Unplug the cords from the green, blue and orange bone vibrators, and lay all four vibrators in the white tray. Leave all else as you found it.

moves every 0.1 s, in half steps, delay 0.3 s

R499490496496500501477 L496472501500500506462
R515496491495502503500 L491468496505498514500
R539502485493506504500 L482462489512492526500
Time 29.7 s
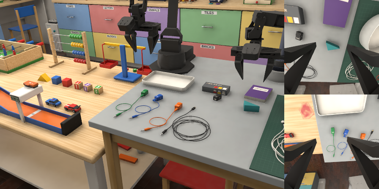C527 R497582507501600502586500448066 L590601471503600500585498447066

R572514477490510506500 L476452480521486538500
R602520470487510509500 L471434468525482548500
R618526465487512509500 L468432461529480550500
R627530464487512511500 L468434463529480550500
R626532465485512511500 L467436467527482550500
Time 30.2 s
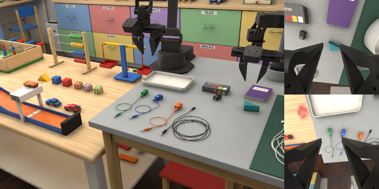C527 R505585504498600499582501443043 L588601470491599508586512451028

R626536467485512511500 L468436471526482552500
R626538467485514509500 L468434471526482552500
R628540466487514509500 L468432471526482552500
R629538464487514509500 L468430469529480550500
R630538464487512509500 L467430467529480550500
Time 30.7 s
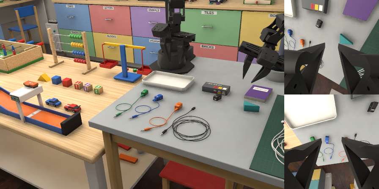C527 R530592498491599492575501433043 L582597463461590522584544467028

R632534459485512509500 L469430466529480550500
R631532452485512509500 L470430464527480550500
R618532455486512507500 L474432465524480545500
R596534460488508505500 L477434469521482538500
R568528467489506503500 L482440475517486531500
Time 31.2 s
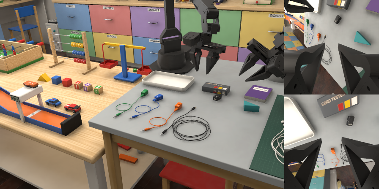C527 R555602492483598488566502425043 L576592458435570531569571486028

R540522473 L486442482513488524500
R522512479 L493446486508492518500
R511506482 L496450491
hold
hold
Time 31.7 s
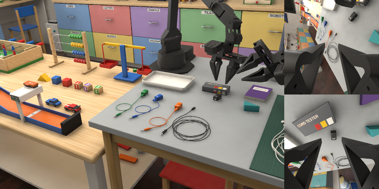C527 R567610488478597485562502422043 L573589454423555531558581499028

hold
R503494488
R492510482497498497500
R480528474
R468544471497496497500
R467552475
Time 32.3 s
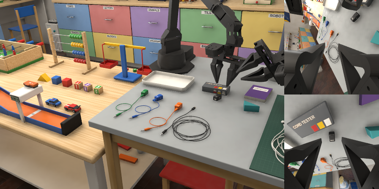C527 R567611487479596484563501422043 L572589455422554532557582500028

R476546482
R485536486
R490522489
R492512492
hold
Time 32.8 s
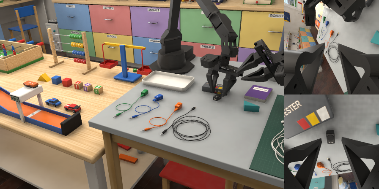C527 R563621483480597483564499423043 L572589455422554532557582500028

hold
hold
R497498497
R497498497500500500460
R497496497500500500460
R497496497498500500461
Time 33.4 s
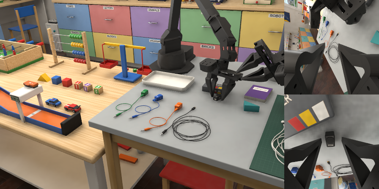C527 R562623482481597483564499423043 L572589455422554532557582500028

hold
R497494495
hold
R497490495
R499466496
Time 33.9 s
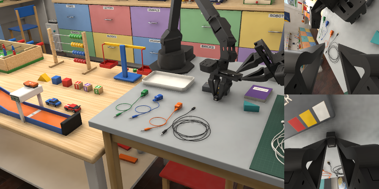C527 R562623483480597483565500424017 L572589454422554532557582500028

R496438499
R481410512497496497500
R461394525495492495500
R428414548493488494500
R399448574497486497500
R384470585497484497500
R379482589497484497500
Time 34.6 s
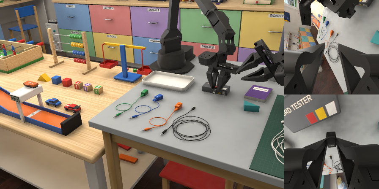C527 R559613486481597484567501426017 L572589454422554532557582500028

R379486589497484497500
R381490590497484497500
R383492590497484497500
R385494589496484499500 L497458495
R385494589496484499500 L484470504
